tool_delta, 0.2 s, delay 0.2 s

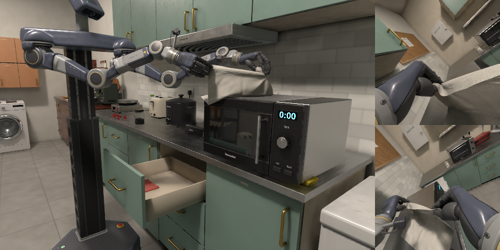R 91 -45 1029, 88 38 27, 27 6 -96, 0, tips 13 43 125, 22 50 126, 4 50 127, -13 47 121, -27 49 109. L 333 -26 1047, 53 75 -40, -50 65 57, 0, tips 12 -44 124, 22 -50 125, 3 -52 127, -13 -47 122, -28 -49 109. Camera 1271, 0 19 98, 100 0 0

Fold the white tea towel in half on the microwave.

R502458514499481466500t505522490i498488495m501492496r500501501l500500500 L474521491503503506500t506481492i498513495m501509495r500500500l500499500
